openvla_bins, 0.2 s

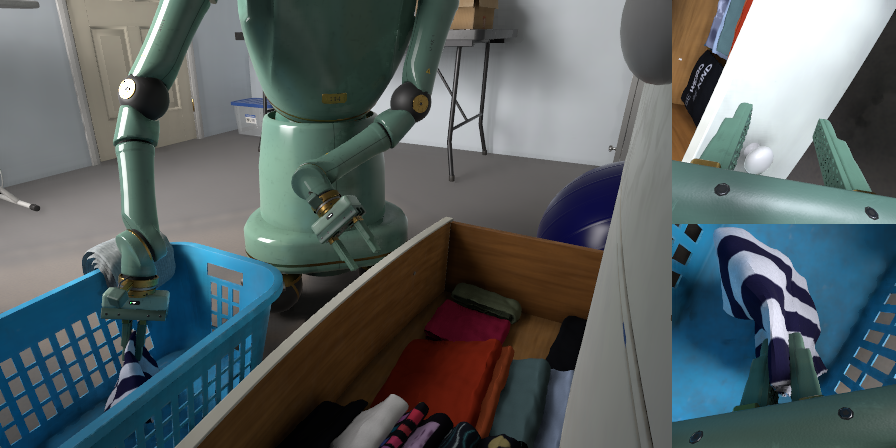R -388 246 871, -13 99 10, -96 -10 -26, 11. L 56 67 955, 54 79 -29, -67 61 43, 55. Camera 741, -1 -92 -39

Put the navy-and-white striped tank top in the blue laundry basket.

128 139 132 128 131 131 13 128 128 128 128 128 128 128
